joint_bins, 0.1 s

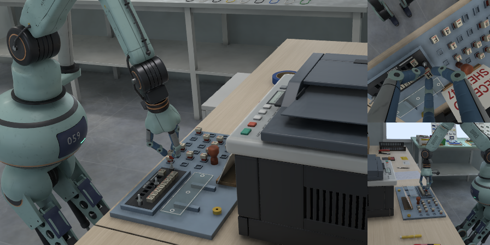R joints 13 32 112 27 34 -64, 432 -51 97, 1 22 -97, 89 45 12, 17, tips 0 -18 146, 13 7 146, -14 9 146. Torso joints 272. Base. Camera 1126 -1231 811, -44 80 -42, 89 44 -9

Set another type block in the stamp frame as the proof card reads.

133 131 131 132 124 120 3 128 128 128 128 128 128 128 128 128 128 128 128 128
